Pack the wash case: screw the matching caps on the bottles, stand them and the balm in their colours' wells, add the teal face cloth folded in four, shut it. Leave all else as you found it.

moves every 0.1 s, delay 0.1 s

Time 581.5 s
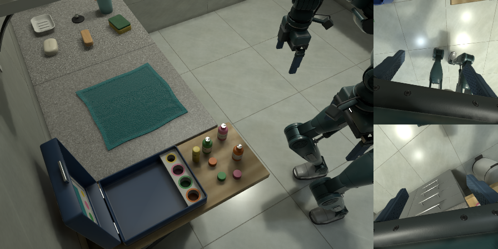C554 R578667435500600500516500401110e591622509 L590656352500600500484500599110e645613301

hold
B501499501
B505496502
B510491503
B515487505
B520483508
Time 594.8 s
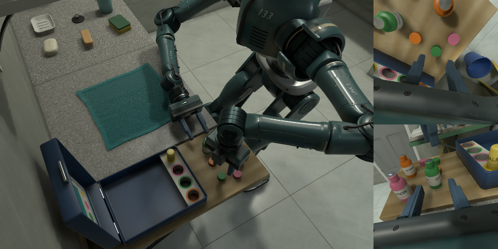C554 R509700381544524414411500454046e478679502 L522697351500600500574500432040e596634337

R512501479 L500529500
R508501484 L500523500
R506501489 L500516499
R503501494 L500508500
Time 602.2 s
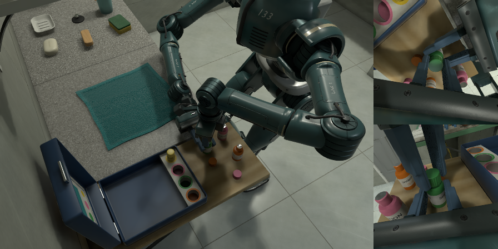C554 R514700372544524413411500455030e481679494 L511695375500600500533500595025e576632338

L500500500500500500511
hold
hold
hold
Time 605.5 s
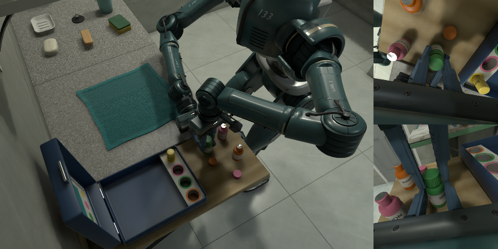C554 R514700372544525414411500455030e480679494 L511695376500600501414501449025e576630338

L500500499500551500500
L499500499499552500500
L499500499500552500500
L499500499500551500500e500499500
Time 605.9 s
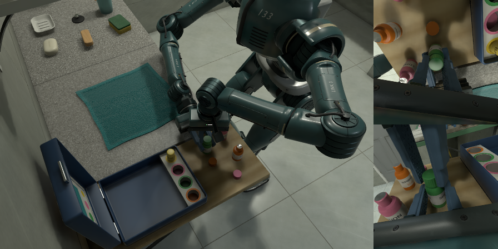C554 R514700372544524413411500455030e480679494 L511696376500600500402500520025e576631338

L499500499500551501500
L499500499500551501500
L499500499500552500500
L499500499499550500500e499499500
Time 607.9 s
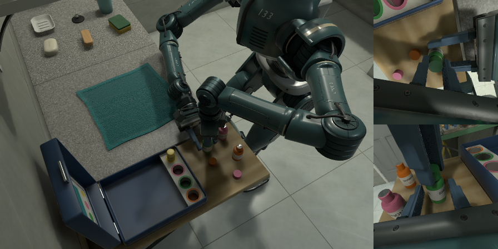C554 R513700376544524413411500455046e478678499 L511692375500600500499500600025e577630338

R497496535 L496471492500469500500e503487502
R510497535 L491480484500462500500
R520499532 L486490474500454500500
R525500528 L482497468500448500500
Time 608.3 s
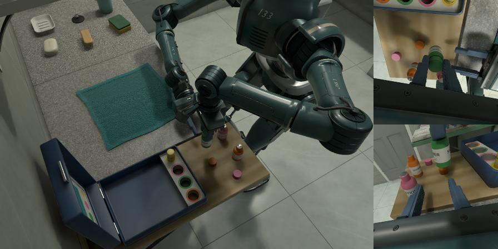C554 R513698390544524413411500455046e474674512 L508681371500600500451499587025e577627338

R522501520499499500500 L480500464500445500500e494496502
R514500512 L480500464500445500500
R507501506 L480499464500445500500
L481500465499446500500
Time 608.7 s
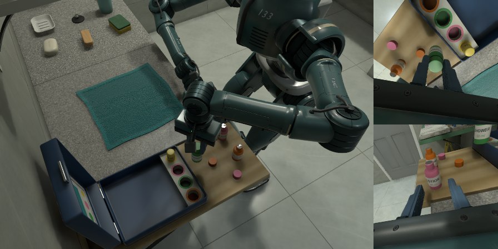C554 R521698398544524413411500454046e472670515 L500681355500600501403500526025e574626339

L485505471499452500500
L489509479500460500500
L493512489500472500500e495501501
L497512496499483500500e497499501
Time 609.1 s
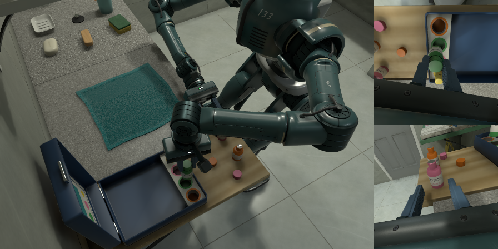C554 R521699398544524414411500454046e472670515 L495684344500600501408500462025e570627340

L500507499499492501500
L500503500
hold
L500500501
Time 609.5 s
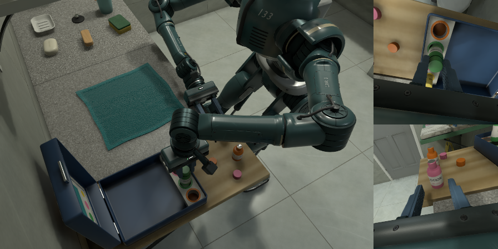C554 R521699398544524414411500454046e472670515 L494687344499600500412499452025e570627340

hold
hold
L500502499
L501505499
L501508499
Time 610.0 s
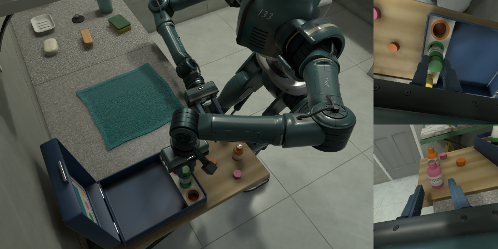C554 R521699398544524414411500454046e472670515 L494687344499600500412499452025e570627340

L501509500
L500511500
L500512500
L500512500
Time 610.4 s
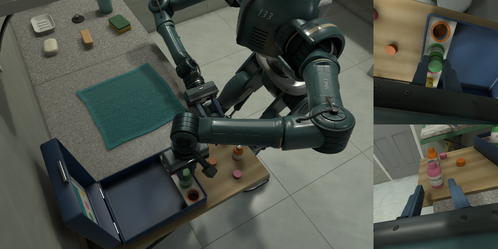C554 R521699398544524414411500454046e472670515 L495691344499600500412499452025e570629339

L500510500
hold
L500502500
hold
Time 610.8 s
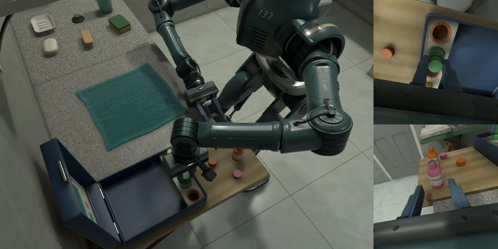C554 R521699398544524414411500454046e472670515 L495695344499600500412499452025e570630339

hold
L500500500500500500510
hold
hold
hold
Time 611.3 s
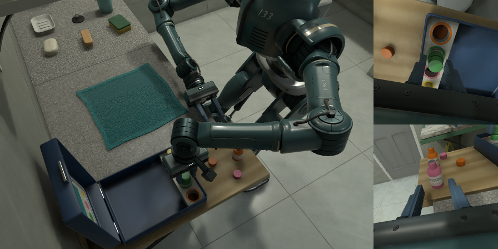C554 R521699398544524414411500454046e472670515 L495695344499600500412499452035e570630339

L500499500
L500495500
L500490500
L502484500500497500500
L505482501500492499505
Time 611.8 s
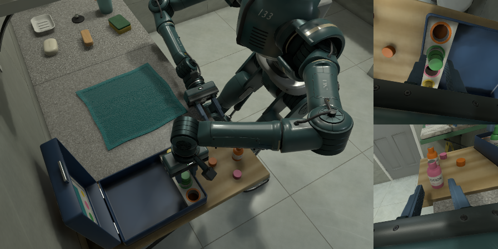C554 R521699398544524414411500454046e472670515 L495692344499600500412499452035e571629339

L510487502500483500500
L516495503500473500500
L524500505500462500500e523500496
L529502506500453499500e527501496
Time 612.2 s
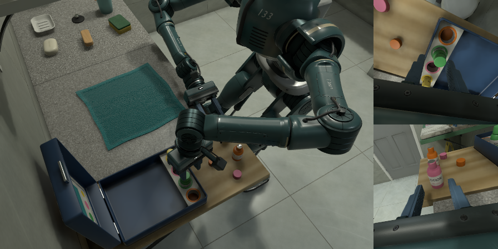C554 R521699398544524414411500454046e472670515 L500688345499600500431499428040e577628338

L530501507500449499500e527502497
L531501507500448500500
L531502506500448500500
L531502506500448500500
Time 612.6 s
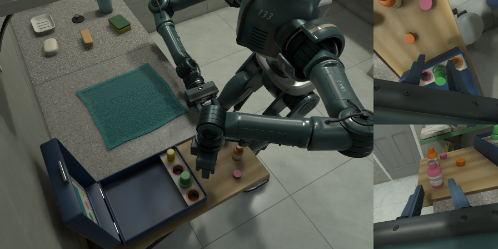C554 R521699398544524414411500454046e472670515 L513688348500600499497499400040e590631337

L531502507501447499500
L531502507501448499500
L530502506500450499500
L527501506500454499500
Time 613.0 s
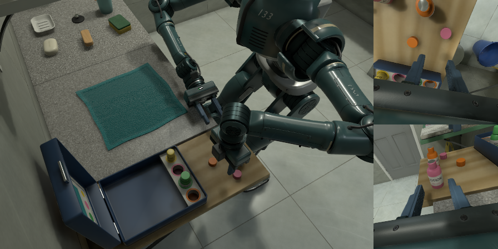C554 R521699398544524414411500454046e472670515 L526689350500600500567500425040e602637338

L520501504500465500500
L512501502500478500500
L506501501500490499500
L502500501500497499500
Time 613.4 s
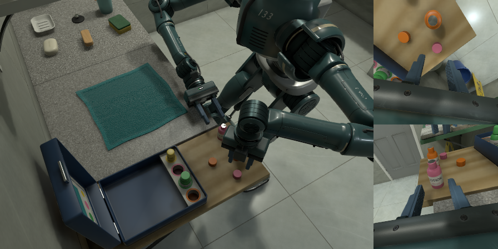C554 R521699398544524414411500454046e472670515 L534689352500600500592500462040e608640339

hold
hold
R502500496 L500506500
R504501491 L500513500
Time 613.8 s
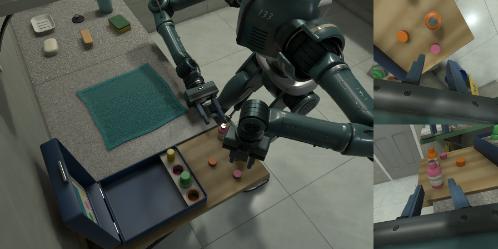C554 R521699398544524414411500454046e472670514 L534689352500600500593500462040e608640339

R507503485 L500522500
R510503480 L500529500500500501500
R511503478501500500500 L500531500
R510502480 L500529500
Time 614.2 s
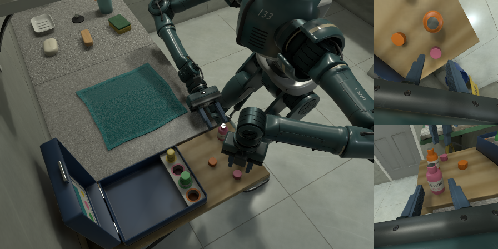C554 R524700391545524414411500454046e472668505 L534699352500600500593500462040e608642339

R507501485 L499523500
R505501490 L500516500
R503501495 L500508500
hold
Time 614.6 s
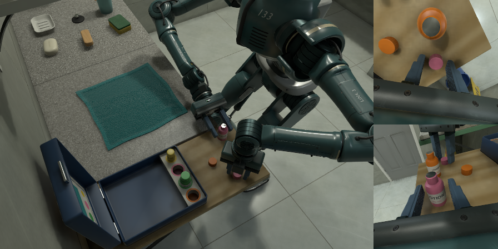C554 R527700385544524414411500454046e473666499 L534708352500600500593500462040e608643339

R500500500
R500500500500500500460 L500500501500500500460
R500500500500500500460
R500500500500500500460 L500500500
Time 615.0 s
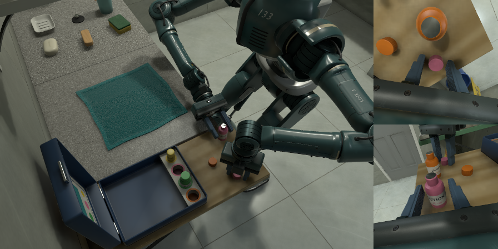C554 R527700385544525414411500454040e473666498 L534708352500600500593500462034e608643339

R500500500500500500465
hold
hold
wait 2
L500495500
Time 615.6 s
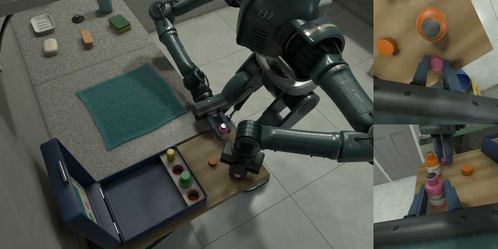C554 R527700385544525414411500454030e473666498 L534708352500600500593500462025e608643339

L500489500
L500478500
L500470500
L500465501500499500500
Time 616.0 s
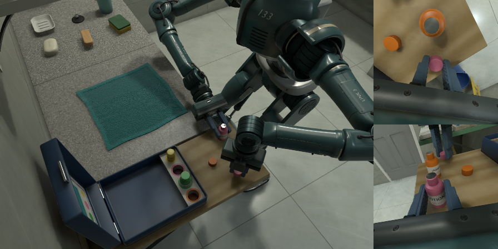C554 R527700385544525414411500454030e473666498 L534700352499600500593501462025e608642339

L500466504500497499500
L498475512500492499500
L494486522500486500500
L491495533500478500500e481486497
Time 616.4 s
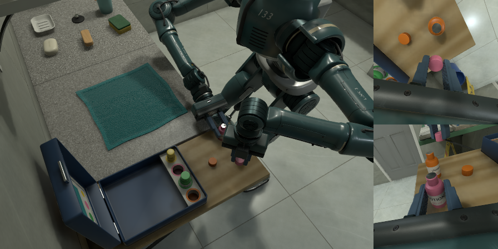C554 R527700385544525414411500454030e473666498 L533689357500600500596500473025e606640338

L490500542500472500500e474481497
L489501547500469500500
L489502547500468500500
L490502542500471500500
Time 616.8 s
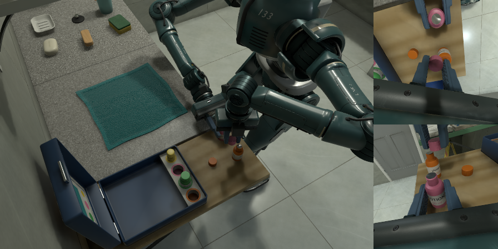C554 R527700385544525414411500454030e473666499 L528689376500600499599500516025e592631337

L492502536501476500500
L494501525501483500500
L496501515500489501500
L498501507
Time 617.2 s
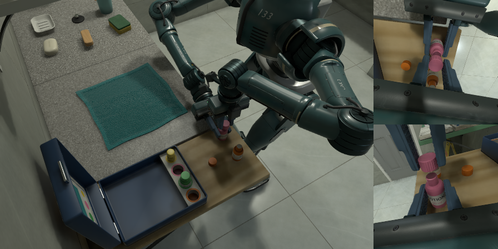C554 R527700385544525414411500454030e473666498 L525690387500600500591500541025e582627338

hold
L500500500501500500500
hold
hold
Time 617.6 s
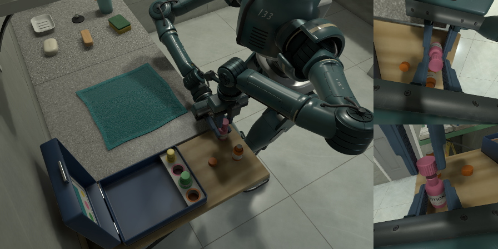C554 R527700385544525414411500454030e473666499 L525690388500600500591500542025e581627338

L499503500
L499505500
L499507500
L499507500
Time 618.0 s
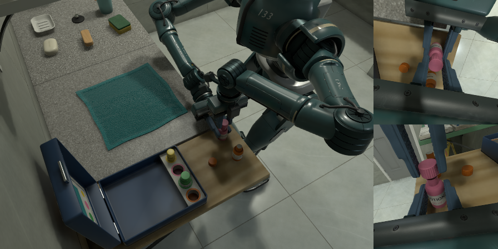C554 R527700385544525414411500454030e473666499 L525692388500600500591500542025e581627338

L500507500
L500506500500503500500
L500504500500522500500
L500501500500543500500e500499500
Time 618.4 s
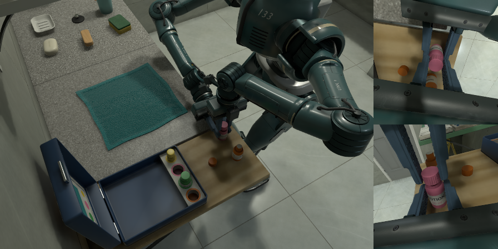C554 R527700385544524414411500454030e473666499 L525694388500600500595500530025e580629338

L500500500500554500500
L500500500499556500500
L501500500499556500500
R500500500500500500500 L501500499500556499500e500500500
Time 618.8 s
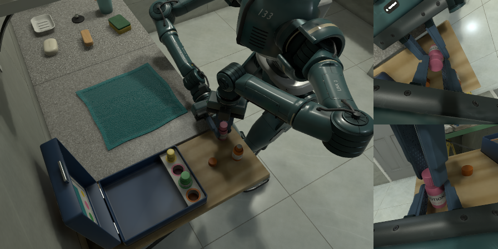C554 R527700385544524414411500454030e474667499 L525694388499600500588501453025e580629337

R500500500 L500500499500556499500
L500500499499556499500
L500501499499556499500e498501500
L500501499499557499500
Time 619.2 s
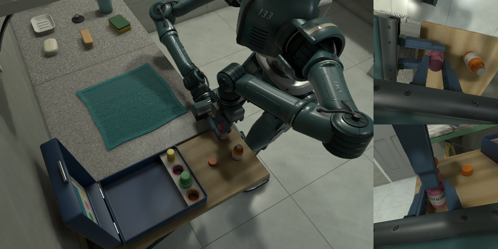C554 R527700385544523413411501455030e474668499 L525694388500600501526501404025e581630337

L500500499499556499500
L500500499499556499500e500499499
L500501499500556500500
L499500499500556500500
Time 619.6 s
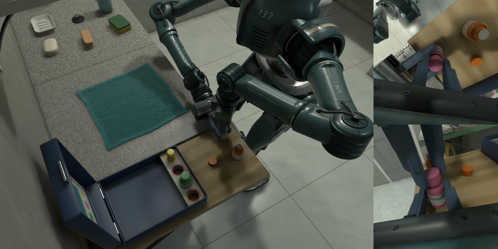C554 R527700385544524413411500455030e474667499 L525695388500600501448501415025e581630337

L499500499499556500500e500500499
L499500499499556500500
L499500499499557500500
L499500499500556500500e499499501
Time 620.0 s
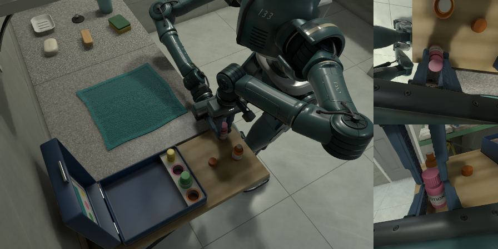C554 R527700385544524413411500455030e474667499 L525695388500600500402500480025e580631337

L499501500500556499500
L499500500499556500500
L500500500499556500500
L500500500500556499500e498501500
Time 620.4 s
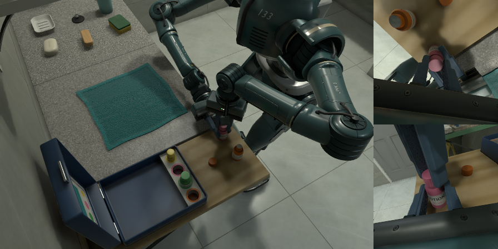C554 R527700385544524413411501455030e474667499 L525695388500600500418500557025e580632337

L500501500499556499500
L499501500499557499500e497498500
L500501500499557499500
L500500500499556499500
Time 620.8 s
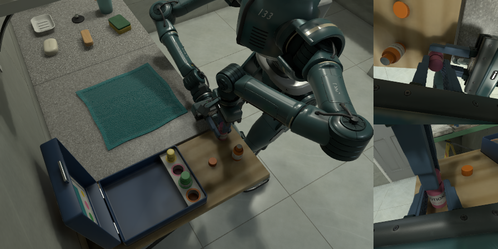C554 R527700385544523413411501455030e474668499 L524695388500600500486500599025e580632337

L500500500499555500500
L500500500500552500500e499499501
L500500499499533500500
L500500499499513500500
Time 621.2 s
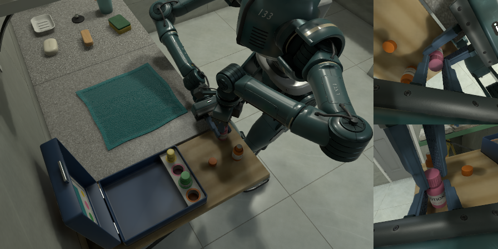C554 R527700385544524413411500455030e474667499 L525695388500600501552500586025e580632337

hold
hold
L500500500499500500511
hold
